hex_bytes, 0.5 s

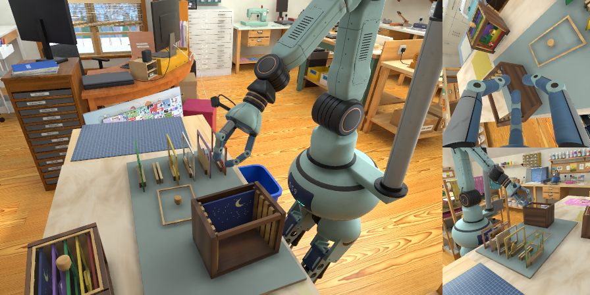R 10 384 589, -50 71 -49, 50 70 51, 25, tips 0 -20 147, 18 10 146, -18 10 146. Base. Camera 1501, 1 52 86, 100 -2 0

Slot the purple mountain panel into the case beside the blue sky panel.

BC5A286D17AA44D47ED1F800800800800800800800800800800800800
